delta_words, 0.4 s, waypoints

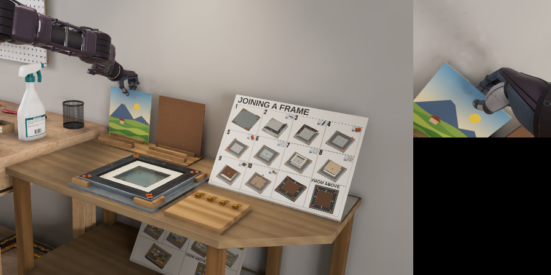R -267 395 1818, 21 91 36, 46 -42 78, 16, tips 13 25 104, 20 54 105, 5 53 105, -8 34 56, -18 33 51. Base. Camera 585, 2 29 96, 100 -6 0

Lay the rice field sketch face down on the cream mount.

R right 0 tipnear 1 tipleft 1 close 2t500502500i500498500m500498500r500500499l500500500 B500500500
